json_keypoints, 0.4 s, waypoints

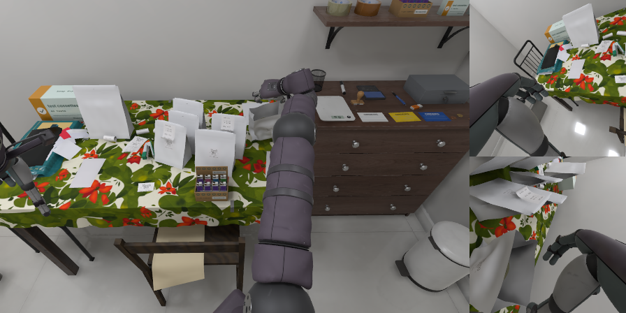R 589 -862 237, 33 -60 -73, 85 52 -4, 74, tips 15 -2 140, 24 87 141, 6 87 141, -9 32 70, -22 31 63. L 583 -3 389, 0 0 -100, -100 0 0, 114, tips 15 24 137, 21 -109 141, 4 -109 141, -13 -110 136, -28 -111 118. Camera 30 -61 837, 50 -51 -70, -72 -70 0
{"right": {"points": [548.6, -789.6, 324.5, 548.6, -886.5, 239.3, 628.9, -836.9, 235.3], "thumb": [15.1, -2.5, 139.6], "index": [23.6, 86.7, 140.7], "middle": [5.9, 87.1, 140.9], "ring": [-8.9, 32.3, 70.2], "little": [-22.3, 31.4, 62.7]}, "left": {"points": [583.7, -2.9, 509.5, 516.4, -2.7, 389.6, 650.5, -2.6, 389.4], "thumb": [15.0, 24.4, 137.4], "index": [21.1, -109.2, 140.6], "middle": [4.0, -109.3, 140.5], "ring": [-12.5, -110.0, 135.9], "little": [-28.1, -111.1, 118.1]}}

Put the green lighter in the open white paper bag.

{"right": {"points": [547.3, -788.3, 334.2, 546.0, -883.9, 247.6, 626.3, -834.3, 243.3], "thumb": [15.2, -2.4, 139.3], "index": [23.6, 86.9, 140.7], "ring": [-8.9, 32.3, 70.3], "little": [-22.3, 32.1, 63.0]}, "left": {"points": [583.9, -2.4, 509.1, 516.7, -2.4, 389.2, 650.9, -2.2, 389.1]}}
